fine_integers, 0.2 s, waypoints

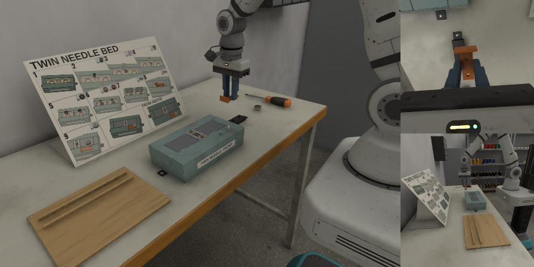R 517 -53 898, 1 -1 -100, 100 -6 1, 21. Base. Camera 38 640 1229, 58 -65 -49, -76 -65 -4
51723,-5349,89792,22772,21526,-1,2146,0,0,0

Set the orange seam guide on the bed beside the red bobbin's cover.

49056,-623,89929,22810,21568,15,29,0,0,0
